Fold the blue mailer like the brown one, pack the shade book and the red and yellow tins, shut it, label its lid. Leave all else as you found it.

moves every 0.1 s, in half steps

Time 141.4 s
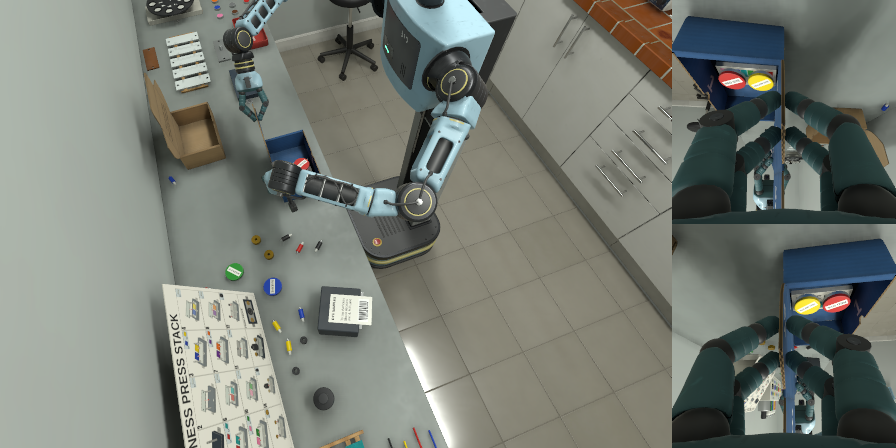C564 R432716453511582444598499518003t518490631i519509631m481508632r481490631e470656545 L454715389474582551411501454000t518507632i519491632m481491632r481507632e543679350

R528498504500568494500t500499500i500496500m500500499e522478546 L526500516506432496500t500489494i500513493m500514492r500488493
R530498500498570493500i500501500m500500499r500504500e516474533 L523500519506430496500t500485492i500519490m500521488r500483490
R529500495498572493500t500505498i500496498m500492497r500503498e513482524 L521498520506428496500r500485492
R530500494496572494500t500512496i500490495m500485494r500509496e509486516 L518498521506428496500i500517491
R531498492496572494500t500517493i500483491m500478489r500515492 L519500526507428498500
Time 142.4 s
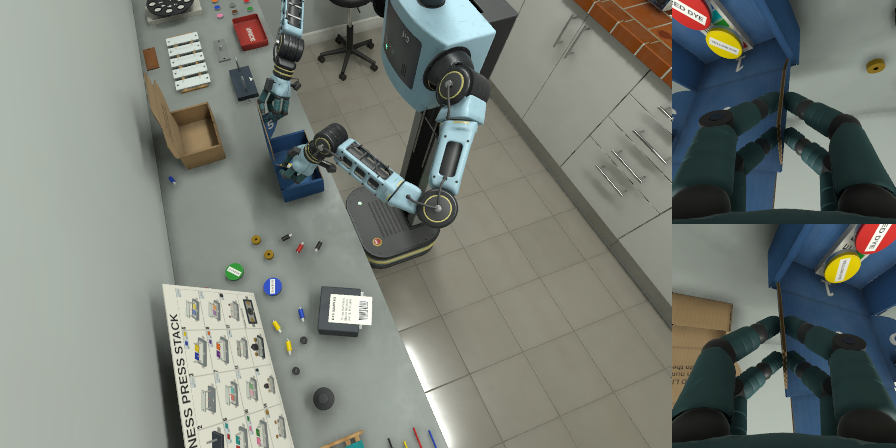C564 R443716451459579454568493427000t518492631i519505630m481507631r481493630e473654551 L461716398439579511491507401000t518505631i519492630m481492631r481506630e556684347

R532510482479568516500 L517510536506432525500
R537516486472562524500 L521516535506438536500
R542522489467552533500e494574456 L528522533505448546500
R546530497465538545500e503580461 L534530529501464558500
R545538503465524551500i500483491m500481490r500517491 L538538524495476562500
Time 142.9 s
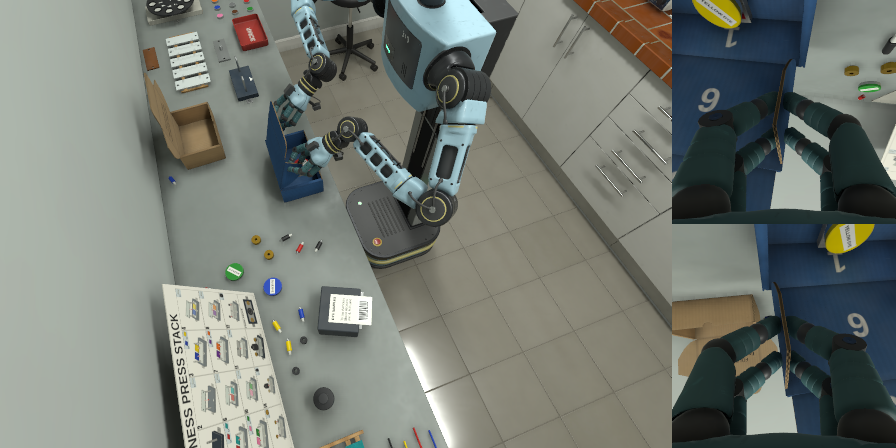C564 R450719450428558461539488409000t518492631i519506630m481506631r481493630e471666543 L466719403420558486526513404000t518505631i519492631m481492631r481506630e561695355

R544544507467512556500 L539544520488490564500
R539550510470504560500 L538548518484498564500
R535554510476500562500 L535554515480502563500
R530554511481496559500e525568464 L531554513479504558500
R523542508487496542500 L524540511483506541500
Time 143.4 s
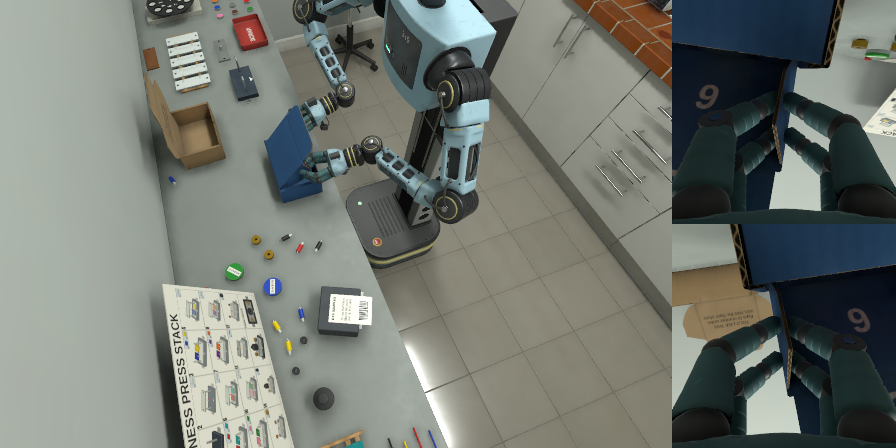C564 R456728451412517456543487410000t518492631i519506630m481507632r481493630e476683538 L472728405404517479523513404000t518505631i519491631m481492631r481506630e575702361

L514522509
hold
hold
hold
hold
L502500501498502499500t500494497i500510495m500510495r500492496
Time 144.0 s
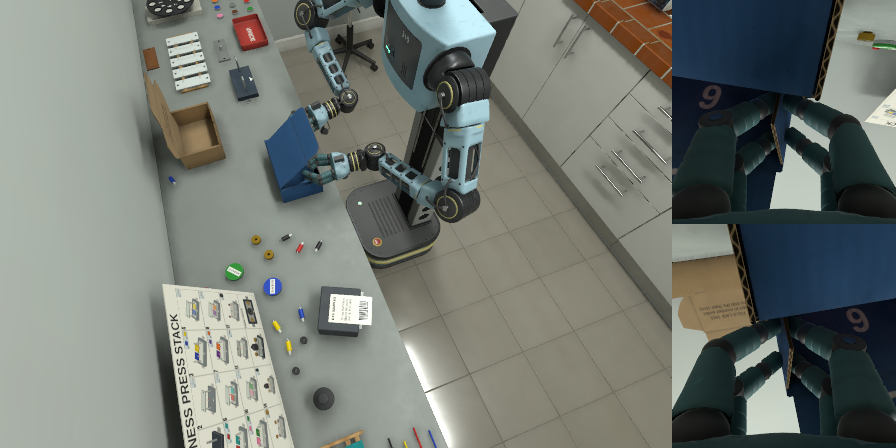C564 R457730451412510454544488411000t518492631i519506630m481506632r481493630e477685536 L473730406402511481520512403000t518505631i519491631m481493631r481507630e576703363

L504498499494504498500t500501500i500501500m500499500r500499500
L511498500492506497500t500502500i500498500m500498500r500502500
Rt500512495i500482490m500480489r500516492 L519496500491506497500t500504500i500496500m500496500r500504500
L536494506492506497500t500511500i500489500m500490500r500510500
L547492510494506498500t500512499i500492500m500491500r500511500
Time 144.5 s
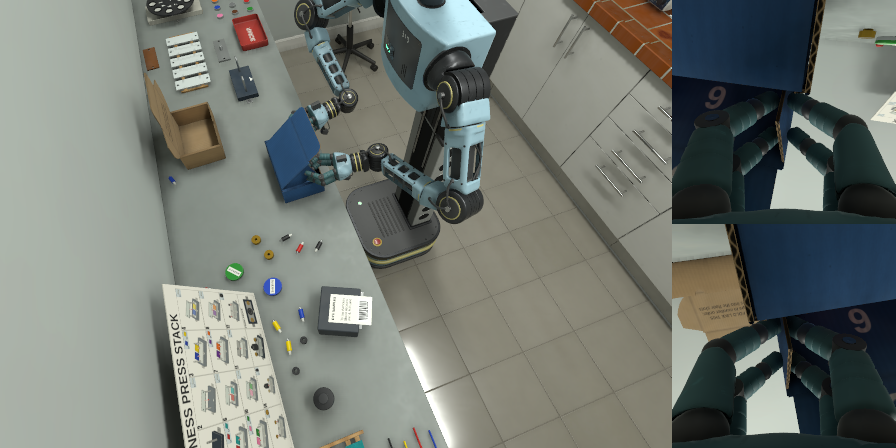C564 R457730451412511454544488411000t518492631i519506630m481506632r481493630e477685535 L476730407402511484517508402009t518512631i519487631m481488631r481512631e578701361

L546496495512510491500t500510499i500495500m500494500r500507500
L535500472529516483500t500504500r500502500
L517502451547520468500t500499500
L506504436558522457500
L493502417557524442500
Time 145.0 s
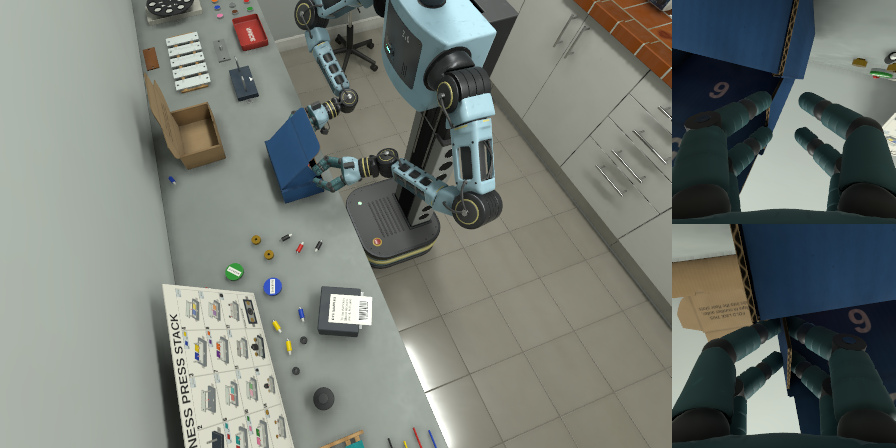C564 R458730451412511454545488411000t518492631i519506630m481507632r481494630e477685535 L482730402404528499509526404021t518519631i519482631m481478632r481518631e583688350

L488498402547524434500
R499500504499502502500m500477488r500512494 L480482412529524436500m500511497
L477468434514520443500m500523496
Rt501511494i500482490r500511493 L473456456501520449500m500534494
L477444486483530453500m500511497
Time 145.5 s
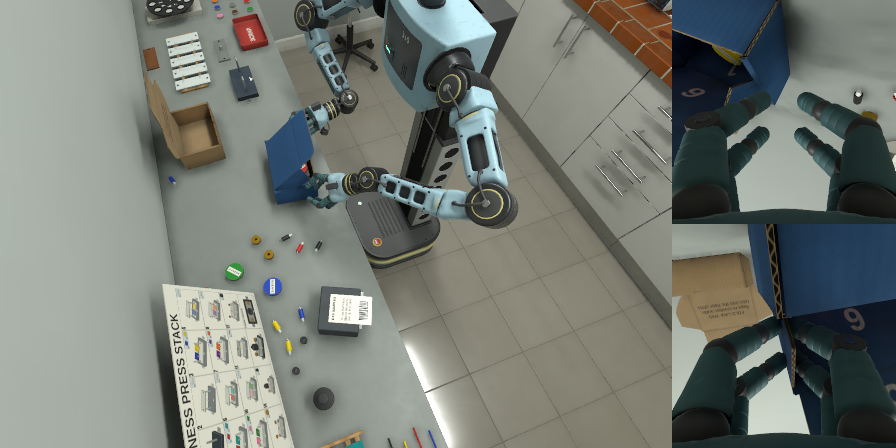C564 R458730451411510455544489411000t518493631i519507630m481510633r481497629e477686535 L478729386426564521509540409021t518519631i519482631m481482631r481518631e580665338

Ri500483491m500477488r500513492 L482434502465544456500m500501500e441468488
L488426509455556459500m500496501e431478492
L491426507450564461500m500497501
L494426504452568462500m500498501
L497426508458572462500
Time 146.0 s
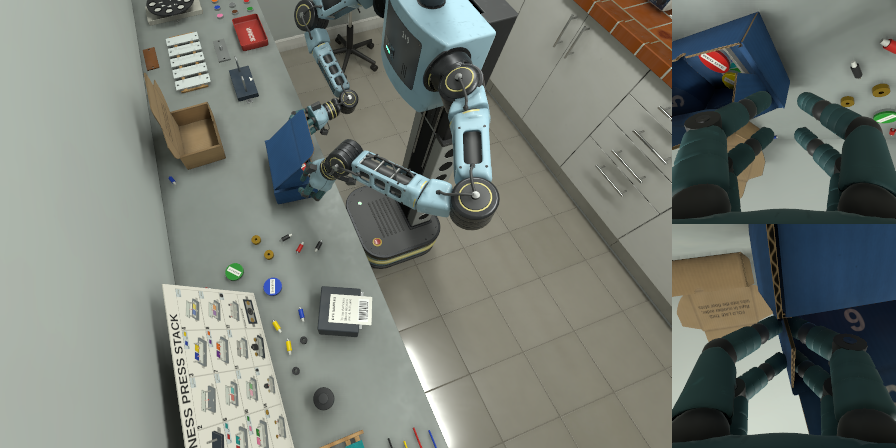C564 R457730451411510455544489411000t519493630i519507630m481510633r481497628e477686535 L476715386455587520483513402021t518519631i519482631m481483631r481518631e566660337

L504426525465576462500
L510428548470578460500
L516428576475580462500
L518430600482580462500e369474547
L518438623486580463500e360470565
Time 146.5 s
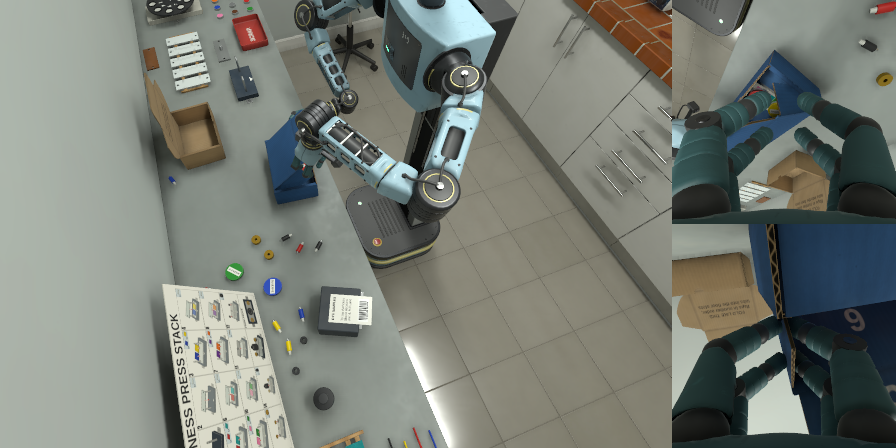C564 R457730451411510455544489411000t519493630i519507630m481510633r481497628e477686535 L478701395489598516436506424021t518519631i519482631m481482631r481518631e545657341

L509450641492578463500e352474588
L492472654495570466500e352484611
L475494661498560470500e360492633
L463516659500546477500
L460530649502532482500
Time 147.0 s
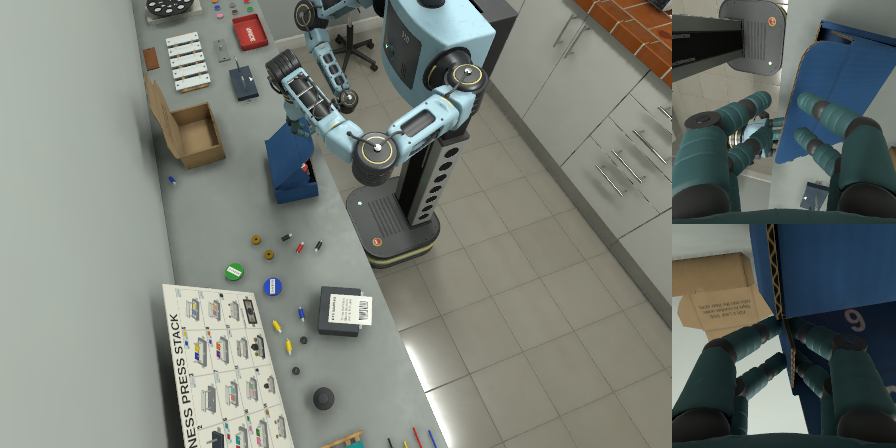C564 R457730451411510455544489411000t519493630i519507630m481510633r481497628e477686535 L476696425520598510410522461021t518519631i519482631m481482631r481518631e516653363

L471528604501518490500
L486518559
hold
hold
hold
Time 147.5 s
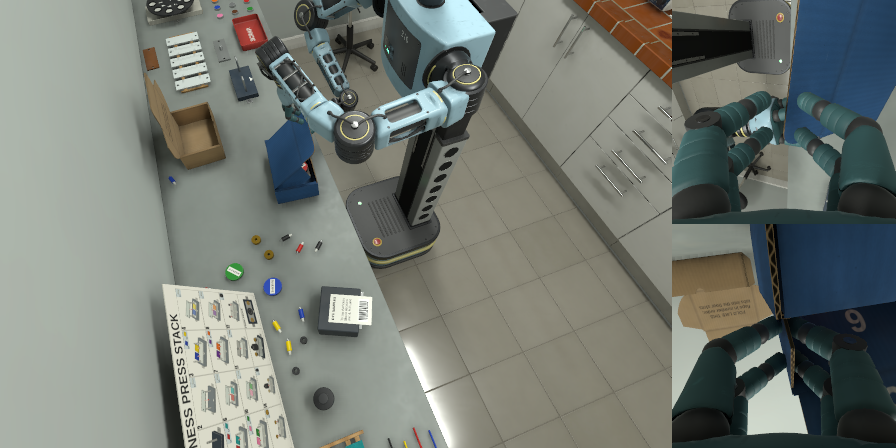C564 R457730451411510455544489411000t519493630i519507630m481509633r481496628e477686535 L473699439525596508409526469021t518519631i519482631m481482631r481518631e508655376

hold
hold
L506510489500508500500t500496500i500505500m500505500r500496500
L510520478499516502500
L519530477497518508500t500496500i500505500m500505500r500496500
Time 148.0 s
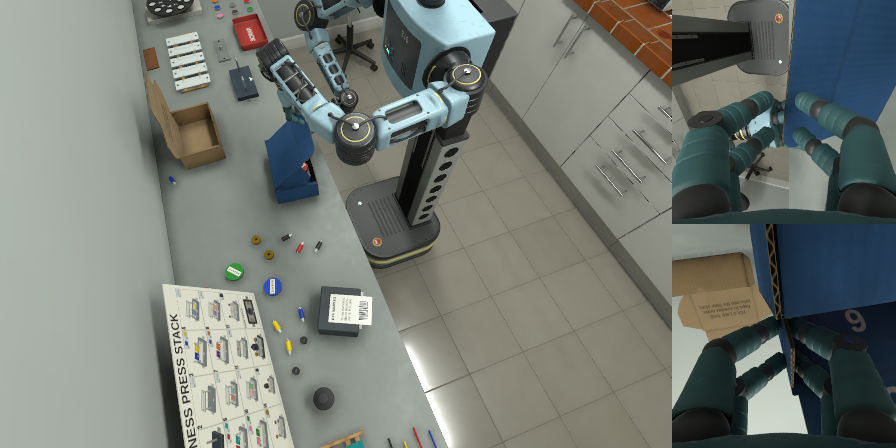C564 R457730451411510455544489411000t519493630i519507630m481509633r481496628e477686535 L473700438525597508408526470017t518517631i519484631m481484631r481516631e509655375

L524534485496514518500t500496500i500505500m500505500r500496500
L529536497490508539500t500496500i500505500m500505500r500496500
L528534504485504560500t500496500i500505500m500505500r500496500
Rt500512494i501484491m501478488r501514492 L529536508482502576500t500496500i500505500m500505500r500496500
L529540508480502582500t500496501i500505500m500505500r500496501e513488475
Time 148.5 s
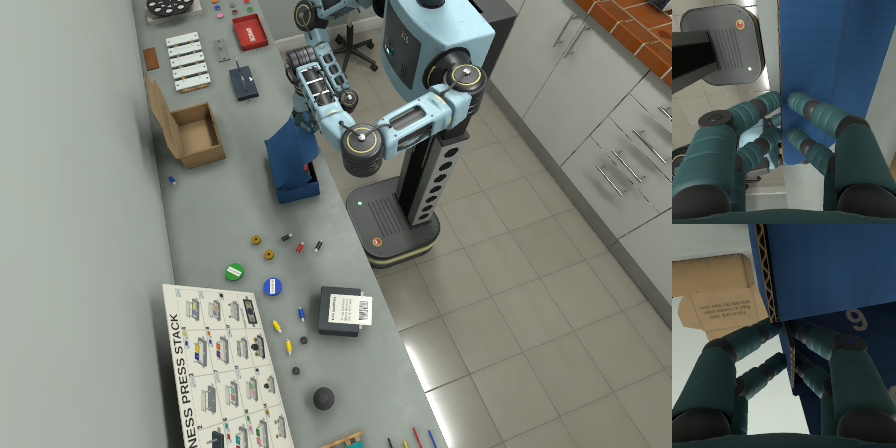C564 R457730451411510455544489411000t519493630i519507630m481509633r481497628e477686535 L477708436496600498403495477003t518510631i519491631m481491631r481510631e513656368

L525546507482500581500t500496501i500501500m500501500r500501501e506494489
L521546505484500575500t500496498i500509496m500509496r500493497e498506506
L514534503490502554500t500496497i500510495m500510495r500492496
hold
Ri501484491m501479489r501514492 Lr500494497
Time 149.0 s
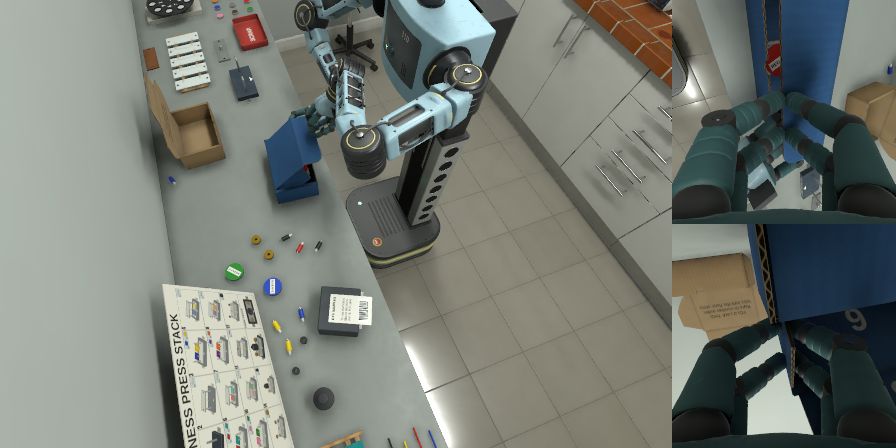C564 R457730452411510455544489411000t518493630i519507630m481509632r481496628e477686535 L480715437451587489416450481000t518508630i519494630m481495630r481508630e513656368

hold
hold
hold
R503498499501502498500t500509496i501488494m501484493r501511495
R505498498503506499500t500503499i500496498m500494498r500504498 L498502499500498500500
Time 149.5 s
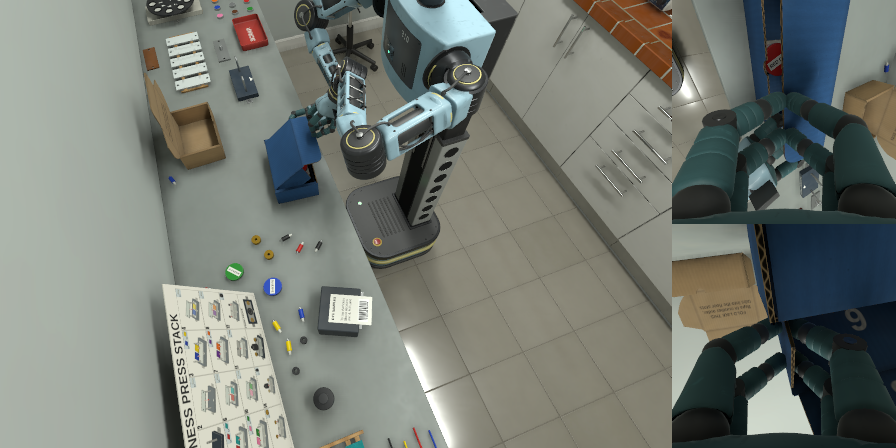C564 R457730452411510455544489411000t518493630i519507630m481509632r481496628e477686535 L480715437450586489416449481000t518508630i519495630m481497629r481507629e513657368

R506498496504508499500t500499500i500501500m500501500r500499500
R508498494504508501500t500497500i500503500m500503500r500497500
R516498497504506501500t500495500i500505500m500505500r500496500
R528496506506502502500t500489500i500512500m500512499r500487501 L501502498m500503499
R544494513508498503500t500488499i500510500m500509498r500484501 Li500503499
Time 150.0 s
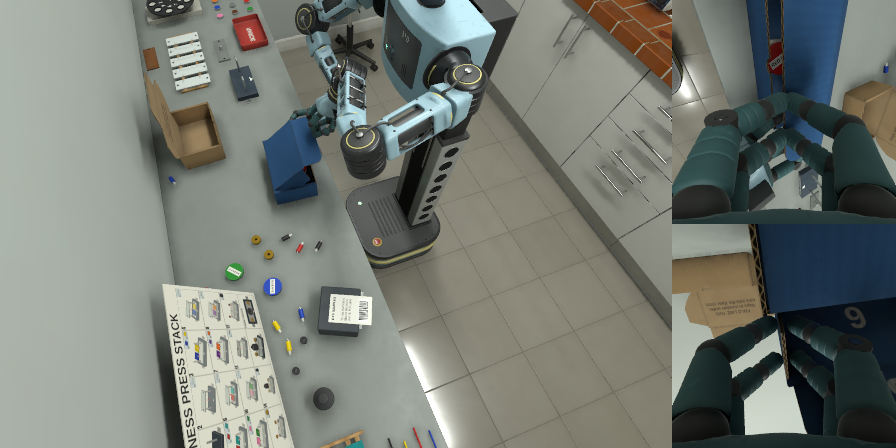C564 R458730451409510459540491409007t518487631i519511631m481513633r481491629e478688533 L480715437450586489416449480000t518507629i519498629m481498629r481506629e513657368

R551492522507494498500t500493500r500489502e514508522
R531496532494488481500t500499500i500503500m500502499r500496501e517488561
R502502543480482461500e512452598
R475504553474480442500
R462504559479478429500
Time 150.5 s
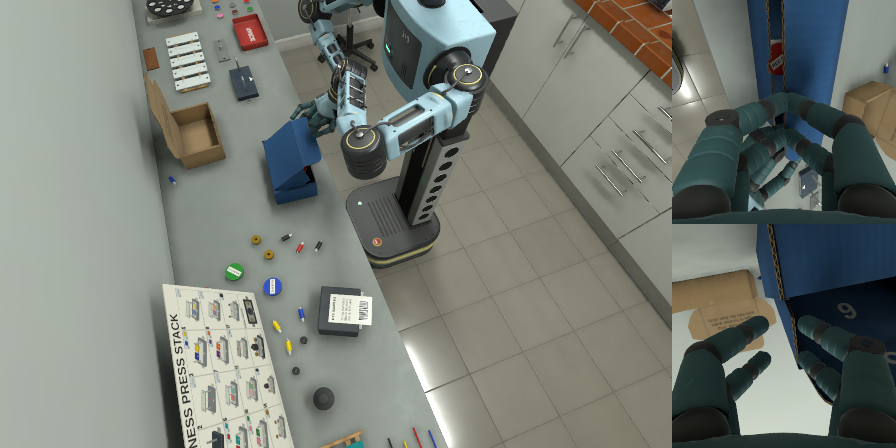C564 R464730457414520452545483412023t518480631i519519631m481521631r481480631e480683546 L480715437450586489416449480000t518506629i519498628m481498629r481506629e513657368

R447500571489476422500m500499500
R439494576501474420500
R438480556515474429500
R443466522525472441500
R451450493536464458500
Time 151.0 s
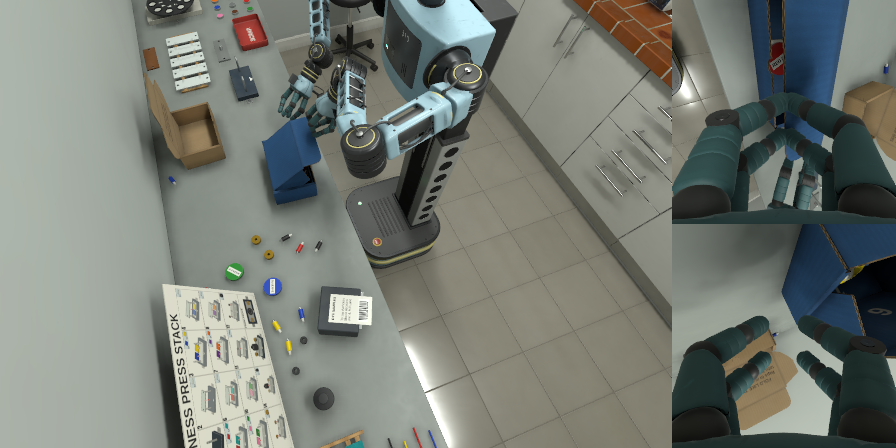C564 R452730470447561441542459419023t518480631i519519631m481520631r481480631e488658568 L480715437450586488416449480000t518506629i519499628m481498629r481506629e513657368

R460438482547454474500e459420471 Li500502499m500504498e500500500
R467434480555444490500e456430461
R474436482556436497500e455444452
R473448480556430503500e449448440
R466464477553426506500e444450425
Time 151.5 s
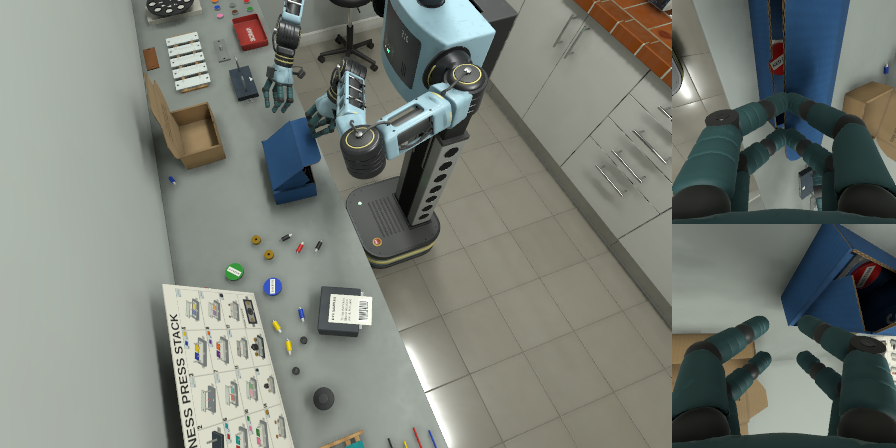C564 R445720468472583452564479426023t518480631i519519631m481520631r481480631e480645561 L480715437451586488416449480000t518507629i519498628m481498629r481506629e513657368

R460484463550426509500
R456500444548426513500
R458512420546426514500
R459518399545426516500
R459526382544426513500
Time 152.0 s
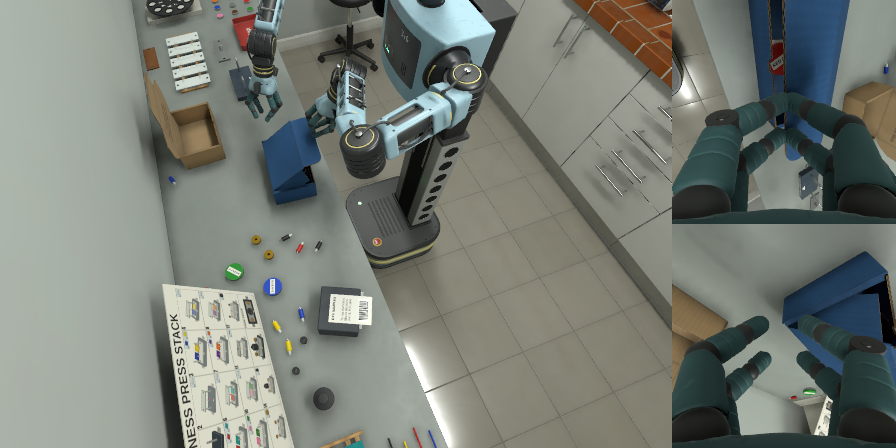C564 R436719456486596475596506472023t518480631i519519631m481520631r481480631e467638537 L480715437451586488416449480000t518507629i519498628m481496630r481508630e513657368

R458532366542428508500 Lr500494498
R456542359537436504500
R456550359532446501500 Lt500504502i500497503m500500501r500498501
R469560379523458500500
R495576420515472499500e542576362 Lr500499501
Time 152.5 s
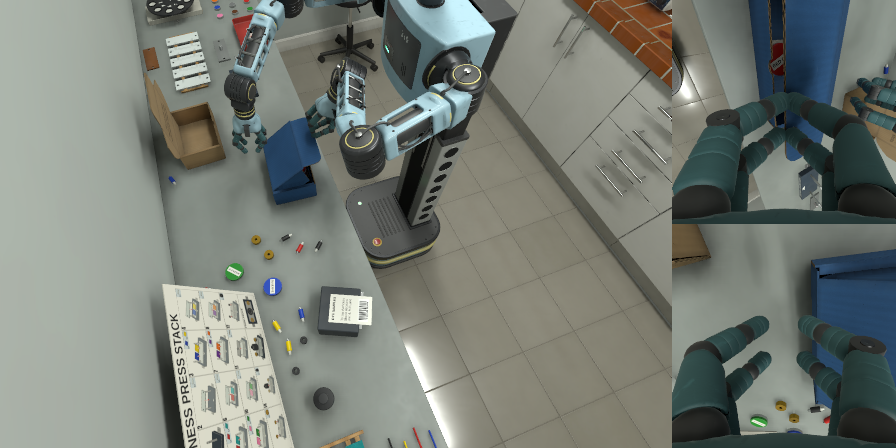C564 R426728429491599495598510518023t518480631i519519631m481520631r481480631e465649497 L480715437451586488416449480000t518509631i519497630m481494631r481508631e513657368

R520576462508484501500 Lt500495498i500504498m500508496r500493497
R536554496 Li500506497m500509496r500492496
R540522512501498498500 L500504506499500504500
R537498515502500488500 L498512512495498515500
R530488511504500482500m500501500 L499522515492496529500
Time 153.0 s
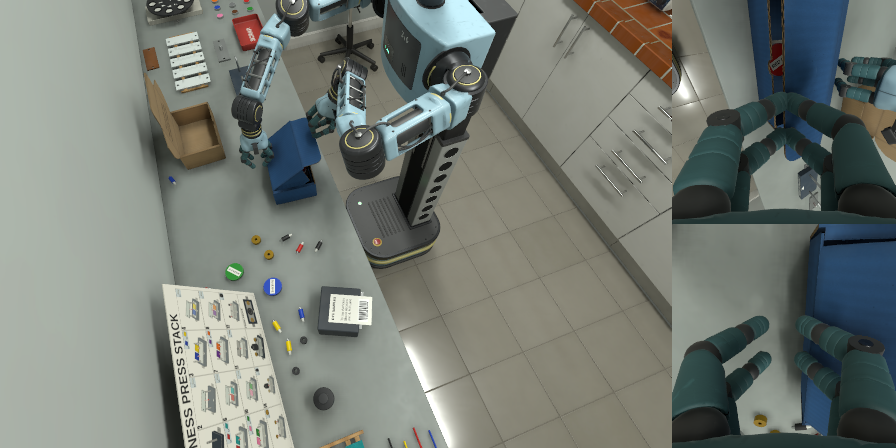C564 R432737425493600498597507525020t518480631i519516630m481516630r481480631e468654490 L480716437449585488417447480000t518506630i519497630m481498630r481506630e512657369

R523488508i500504501m500504501 L500532511489496543500
R517492506i500506502m500506502 L498538506490498547500
R513494507i500508502m500507502 L494538500491500537500
R511494506i500509503m500508502 L486534497
R511494504i500510503m500509502 L484532497
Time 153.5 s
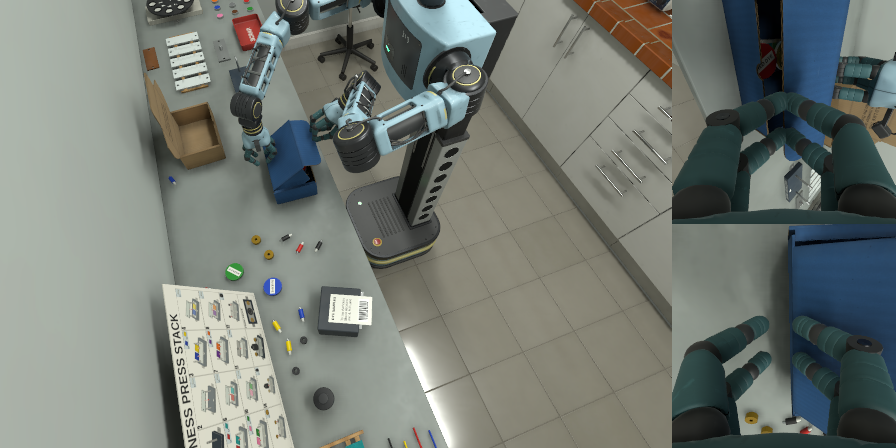C564 R435734426499600500597501525019t518480631i519515629m481516630r481480631e467654491 L479722438429568482434427483000t518506630i519497630m481497630r481506630e509662376

R513494505i500511503m500510502 L482530496
R513494505i500511503m500510503 L480526495t500496499i500507497m500507497r500493497
R513494507i500512503 L478520496i500509496m500509496r500491497
R513496507i500512503m500510503 L480516495501500496500t500495498i500511495m500510495r500490496
R511498504i500512502m500510502 L482516496502500494500t500493497i500512494m500512494r500488495
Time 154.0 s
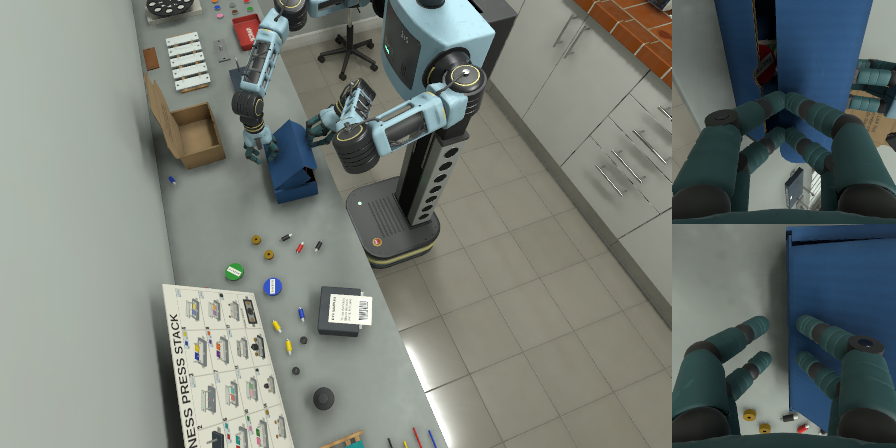C564 R436733427499600500597501525022t518480631i519519631m481519631r481480631e467652493 L475727437429568481434426483000t518507630i519495631m481496631r481507631e510663376

R509502503i500511502 L486518497503500492500i500514493m500514493r500487494
R509504503i500511502 L491522497503500492500
L496528499502500494500t500492496i500515492m500515492r500486493
R508506503 L500534500502500494500i500516491m500516491r500485492
R507506505 L500538500t500491496i500517491m500517491r500484492
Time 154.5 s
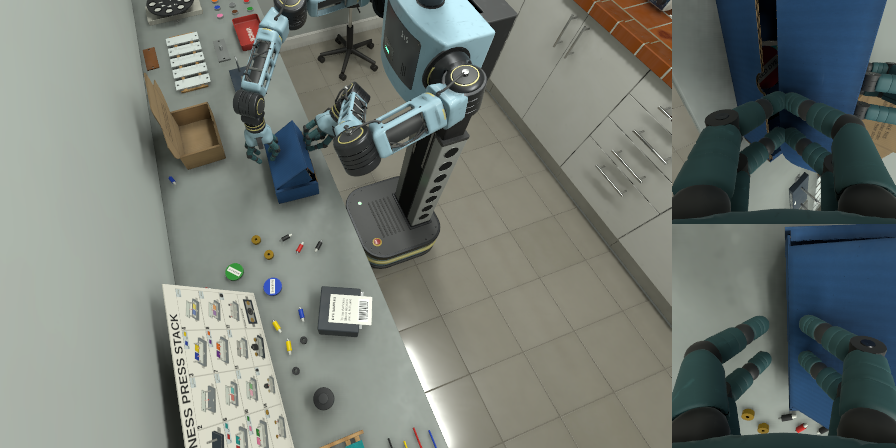C564 R437733427499600500597501525025t518480631i519521631m481521631r481480631e466652493 L474731437432571482431430482000t518506630i519495631m481496631r481507630e510665376

R509506503 L500536500t500490495i500518490m500518489r500483491
R511504504m500506501 L500530500t500489495i500519489m500519489r500482490
R521498507i500508501m500505501 L500520500i500520488m500520488r500481489
R538488511e493476519 L500512500t500488494i500522487m500521487r500480488
R555480517i500507501m500504501 Lt500487493i500523486m500522486r500479487
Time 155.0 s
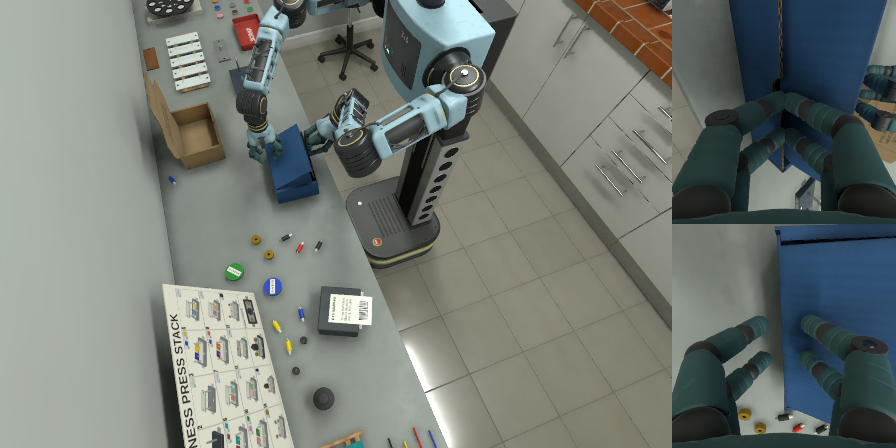C564 R440732427499600500597501525026t518480631i519522631m481523631r481480631e466650495 L474737437433572483430431482000t518506630i519496631m481496631r481506630e511667376

R569476520m500503501 Li500524485m500524485r500478487
R569478520i500505501 Lt501486492i500525484m500524484r500477486
R550488515m500502501 Lt501485492m500525483r500476485
R529496508i500505502 Li500527482m500527482r500475484
Ri500505502m500503501 Lt500484491i500528481m500527481r500474483
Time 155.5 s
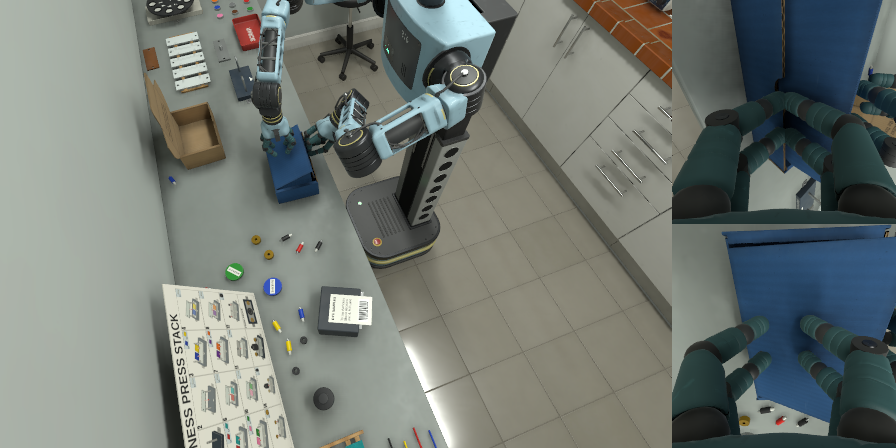C564 R450728430499600500597501525025t518480631i519521631m481521631r481480631e464644500 L474737437433572483430431482000t519505629i519496631m481496631r481506630e511667376

Ri500505502m500503501 Li500529480m500528480r500473482
Lt500483490i500530479m500529479r500472481
L500498500t500482489i500530478m500530478r500471480
R506510502500498500500 L510488501t500481489i500531477m500531477r500470479
R509518503500496500500m500503500 L521474505i500532476m500532476r500469478
R511524504 L539464510t500480488i500533475m500533475r500468477
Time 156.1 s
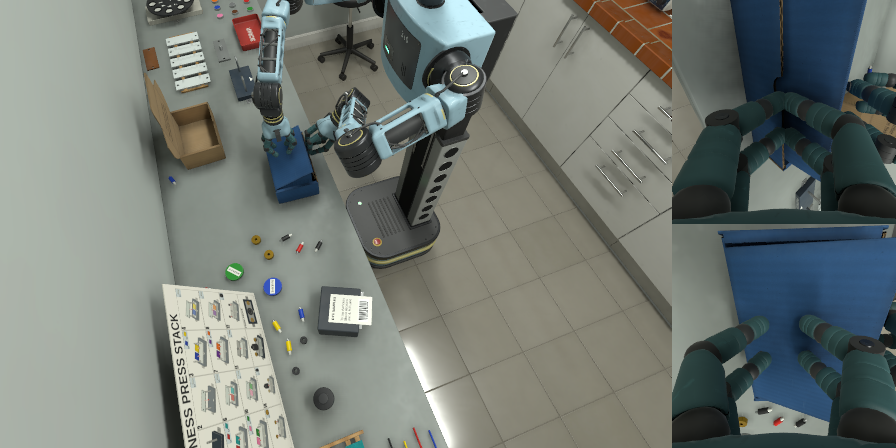C564 R451729430500600500597500526025t518480631i519521632m481521632r481480631e464645500 L475736437433572483430431482000t518505629i519496630m481496631r481506630e511667376

R511528504i500505501m500502500 L550464514t500479487i500534474m500534474r500467476
R509528503500498500500m500501500 L544474513i500535473m500534473r500467475
R507522505 Lt500478486i500535472m500535471r500466474
R505514504i500504500 L511494504i500536471m500536471r500465473
Rm500499500 Lt500477485i500537469m500537469r500464472
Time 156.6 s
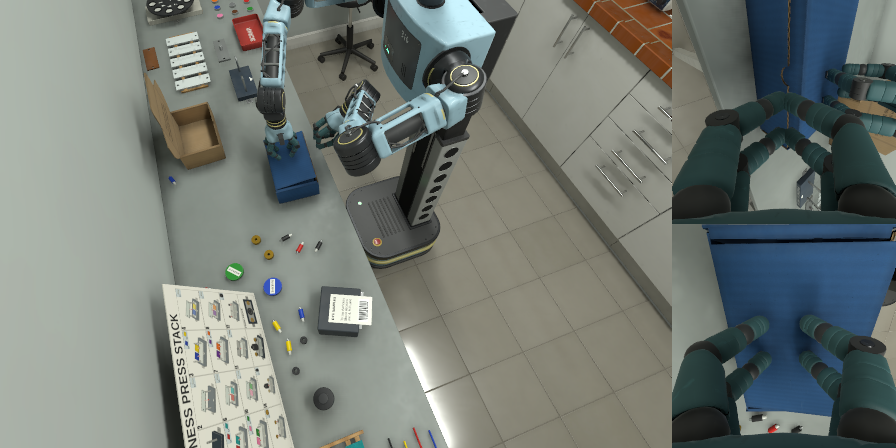C564 R452733431500600500596500527025t518480631i519521632m481522631r481480631e464647500 L482731439433572483430431482000t518505629i519496630m481497630r481506630e510667377

Rm500498500 Lt500477484i500537468m500537468r500464470
Ri500503501 Lt500482488i500531476m500531476r500470478
R502498501i500502501 Lt500488493i500523484m500523484r500478486
Lt500495497i500514491m500514491r500487492
Ri500501500 Lt500501499i500504497m500504496r500497497
Lt500503500i500500499m500500498r500501499
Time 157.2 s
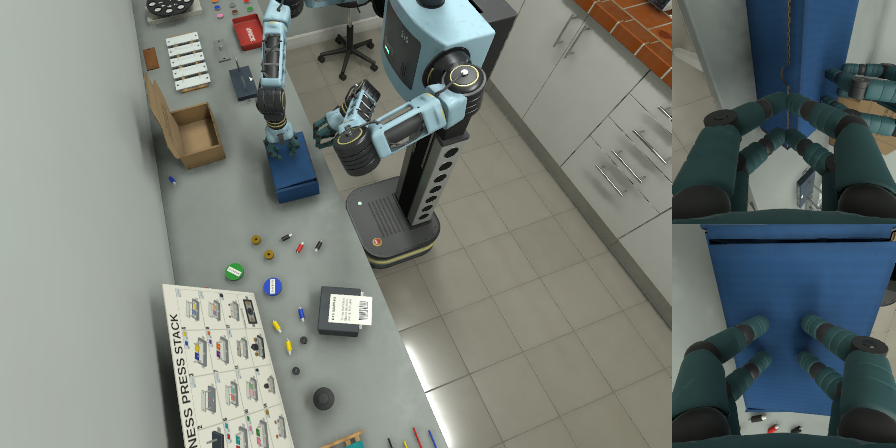C564 R452733431500600500596500528026t518480631i519523632m481520631r481480631e464647500 L482731439433572483430431482000t518508629i519496630m481495630r481507629e510667377

Li500499499m500500499
R501498503i500498500 Lt500501501
R499496504 L502502501t500495498i500508496m500508496r500492496
R498500506i500497500 Lt500483491i500524484m500524483r500476484
R501510504 Lt500474483i500535470m500535469r500465470
R505520504 Lt500480488i500529477m500530476r500471478
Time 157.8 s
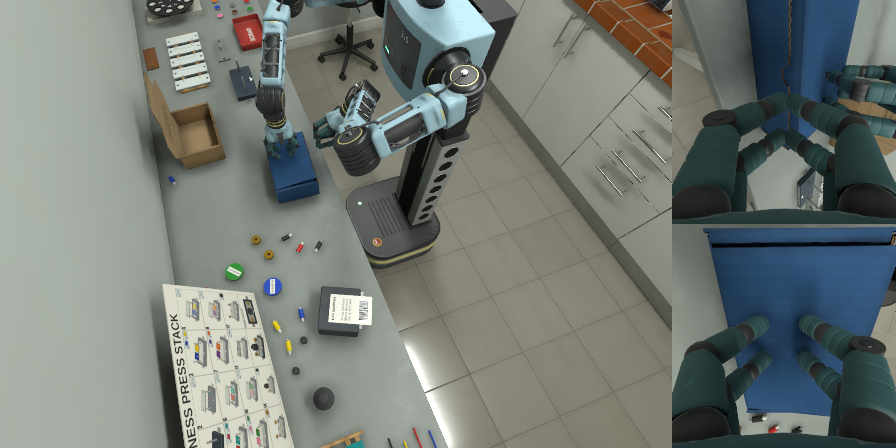C564 R452733431500600500596500527024t518480631i519520631m481520631r481480631e464647500 L482731439433572483430431482000t518507628i519497628m481497628r481506628e510667377

R506524502 Lt500487492i500521485m500521485r500479486
R506524502 L502500501t501493496i500513492m500513491r500488492
Ri500501500m500501500 Lt501500500i500503498m500504498r500497498
Lt500504501i500496501m500497501r500504501
Lt500504501m500497501
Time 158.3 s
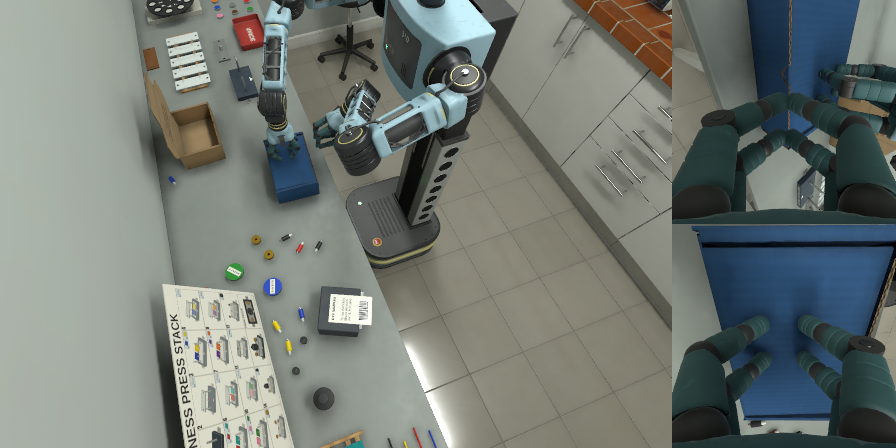C564 R452736431499600500596501527023t518480631i519520631m481520631r481480631e464649500 L482731439433572483430431482000t519509628i519496628m481495628r481508628e510667377

Lr500503501
Rt500499501 Lt500489495i500515491m500515491r500485492
Rr500499501 Lt500477487i500531477m500531477r500469478
Lt500474483i500535469m500535469r500464470
Lt500481489i500527480m500527479r500472480
Rr500499501 Lt500488493i500519487m500519486r500480487
Lt500494497i500510494m500511493r500489494
Lt500500501i500501499m500502499r500498499
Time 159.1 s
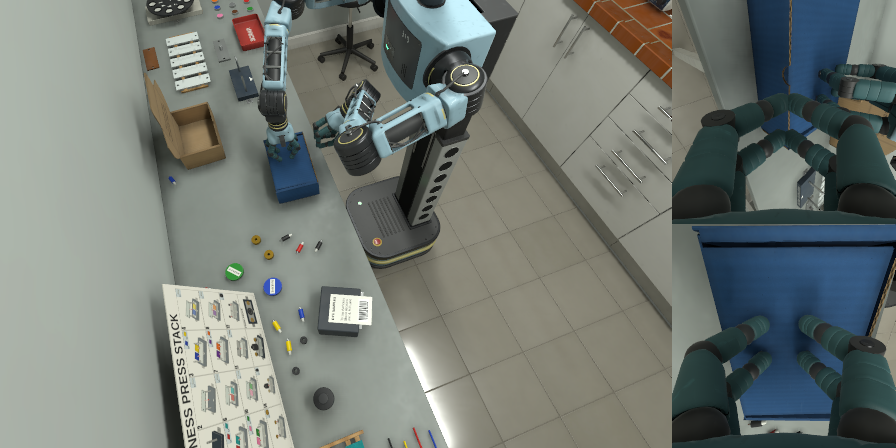C564 R452736431499600500596501527024t518480631i519520631m481520631r481480631e464649500 L482731439433572483430431482000t518508627i519497627m481496627r481507627e510667377

Lt500504502i500495502m500496502r500505502
R504504501 Lt500504502i500495502m500496502r500505502
R503482497 Lt500507502i500491503m500491503r500508503
R503454499r500499501 Lt500511502i500485503m500485503r500512503
R502416513498504499500e496450528 Lt500512501i500483502m500483502r500514502
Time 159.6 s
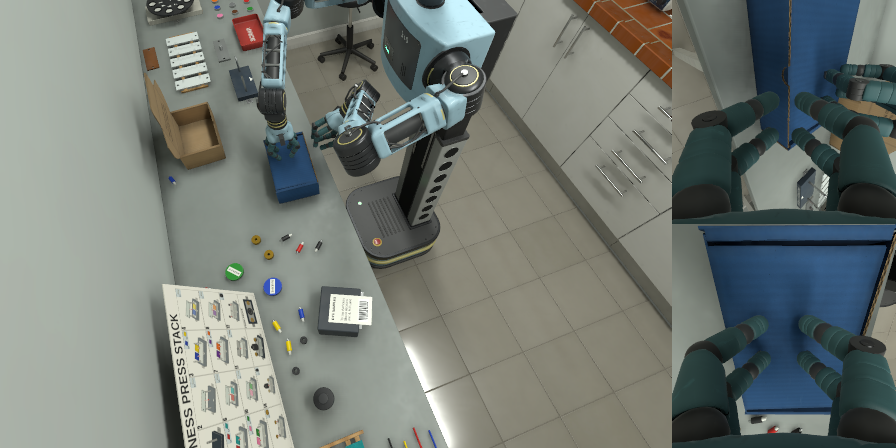C564 R453734431499600500596500527025t518479631i519520631m481520631r481479632e464648500 L482731439433572483430431482012t518516630i519488630m481488630r481515630e510667377

R505396540497506501500r500501500 L501496496499500502500r500510501
R507404581499512504500t500501500 L493484483497498508500t500503500i500493500m500494500r500505500
R507426617498516506500 L481470464495496513500i500498500r500501500
R506450640498518506500e510454639 L473462450494494517500t500499500m500501500r500499500
R507468647497520508500 L467458444493494519500t500499500i500501500
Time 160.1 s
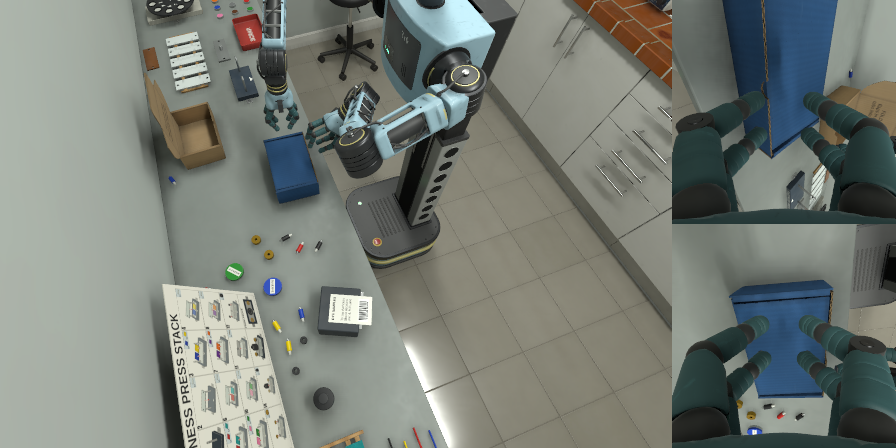C564 R453716450495600498598505518024t518480631i519520631m481520631r481480632e464636520 L478727433429567480435426482031t518524631i519476631m481476631r481524631e511664374

R509482648498522506500 L468458442493494519500t500499500r500498500
R511492637498520506500 L468458442493494519500t500499500i500502500m500501500
R510498597499514504500 L469458443493494519500t500499500m500501500
L469456443493494519500m500501500r500499500
L468456440495494520500t500499500m500501500
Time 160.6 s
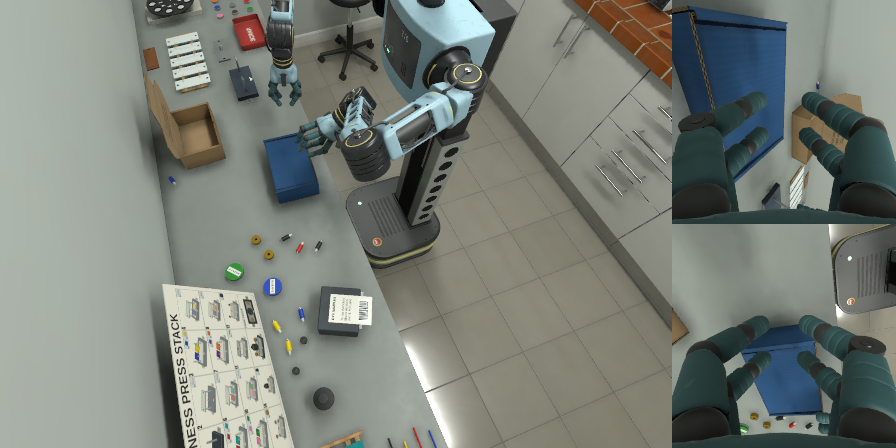C564 R454715471492600496599509508024t518480631i519520631m481520631r481480632e470634544 L471718421421556474446417483028t518522631i519478631m481478631r481522631e514657366

L470460441496494518500i500501500m500501500r500499500
L481472459497496514500m500501500
hold
L499494496
hold
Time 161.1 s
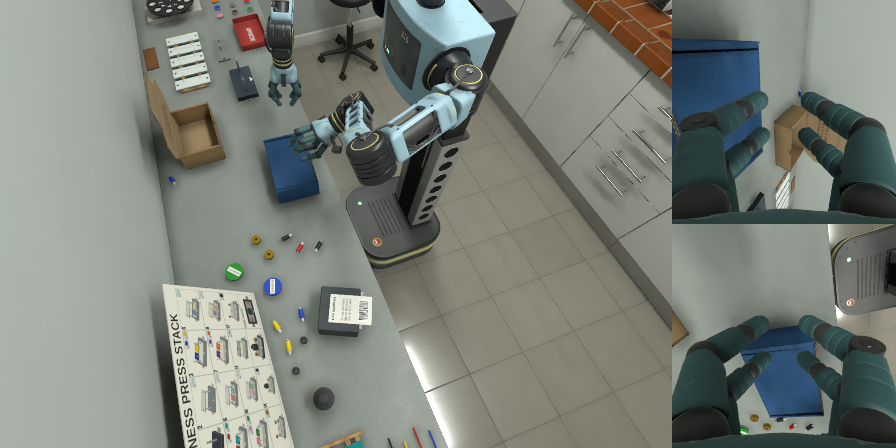C564 R454715471492600497599508508024t518480631i519520631m481520631r481480632e470634544 L468713415418550472453413483026t518522631i519479631m481479631r481521631e517654362

hold
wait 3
R503498499 L503500499
hold
hold
L503500499
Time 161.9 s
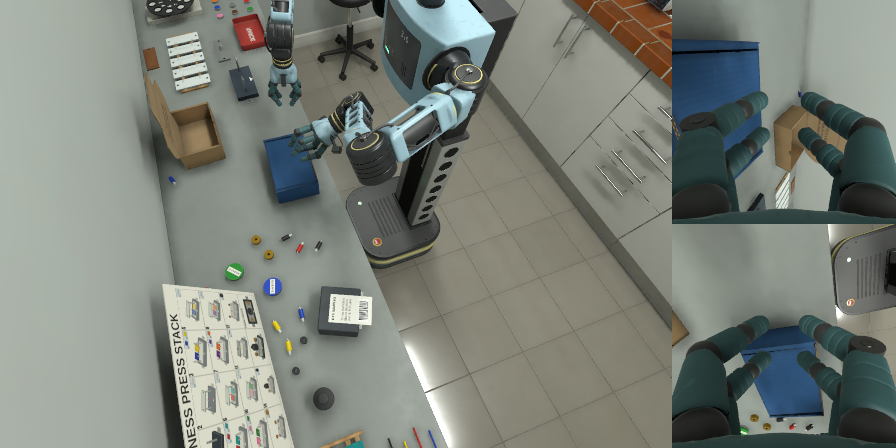C564 R454715471492600497599508508024t518480631i519520631m481520631r481480632e470634544 L467713415418550472453413484026t518522631i519479631m481479631r481521631e517654362

B499502500
B498509500
B495518500
B493527500
B490535500
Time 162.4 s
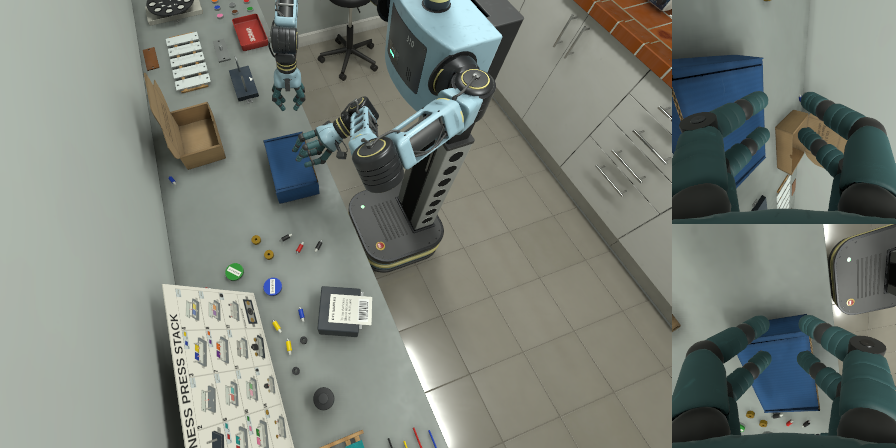C564 R459715464492600497599508508024t518480631i519520631m481520631r481480632e474634538 L472714408418550472453413484026t518522631i519479631m481479631r481521631e521654356

B488543500
B486550500
B485555500
B483560500
B482564500
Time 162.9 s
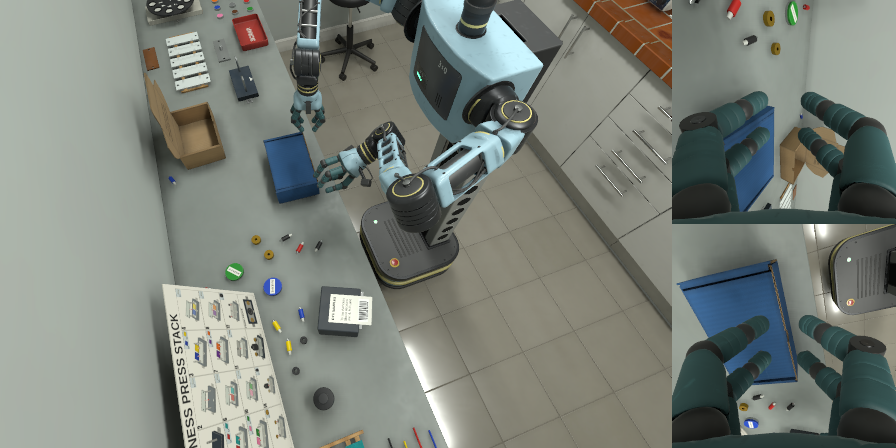C564 R476715440492600497599508508024t518480631i519520631m481520631r481480632e490634516 L489714384418550472453413484026t518522631i519479631m481479631r481521631e537654333

B481567499
R505498498 B481569499
B481570500
B481569500
B482566500
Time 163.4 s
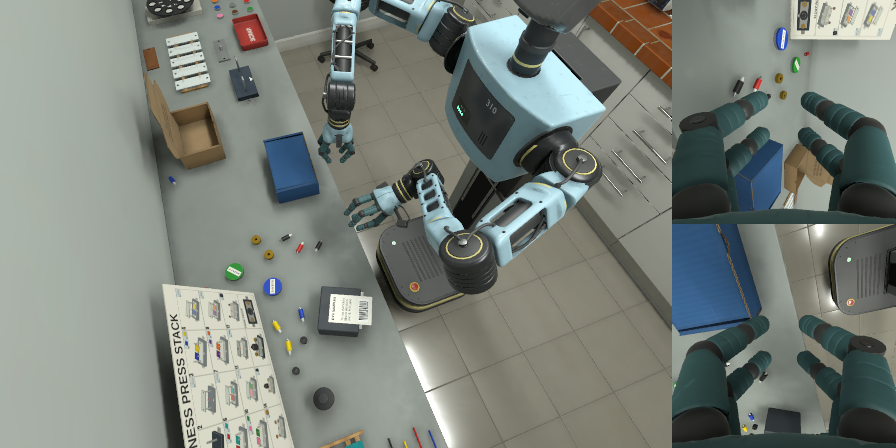C564 R498715409492600497599508507024t518480631i519520631m481520631r481480632e512634485 L511714353418550472453413484026t518522631i519479631m481479631r481521631e558654303

B483563500
B484559500
B485553500
B486547500
B488540500
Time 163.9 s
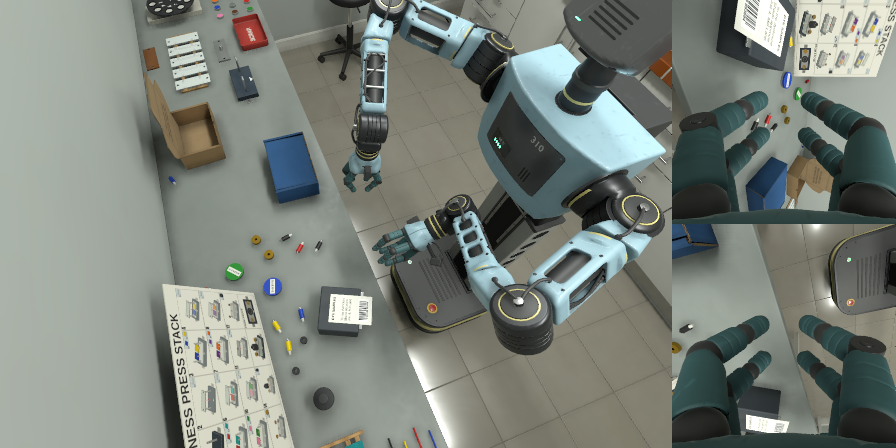C564 R515715384492600497599509508024t518480631i519520631m481520631r481480632e529634460 L528714328418550472453413483026t518522631i519479631m481479631r481521631e576654277

B491532500
B494523500
B496515500
hold
hold
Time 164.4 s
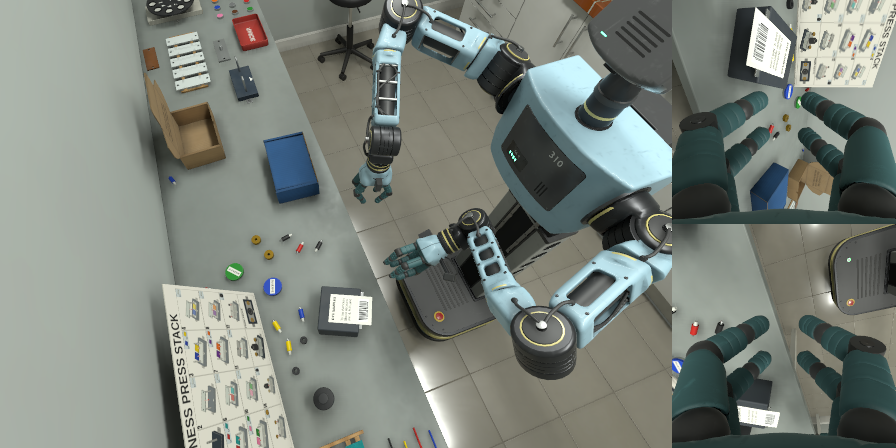C564 R520715377492600497599508508024t518480631i519520631m481520631r481480632e536634450 L533714320418550472453413483026t518522631i519479631m481479631r481521631e583654268

hold
L513518452500524489500 B500501500
L525540399501546479500e639466375
L520570365502562482500e703496351
L505590370503564491500e706536384
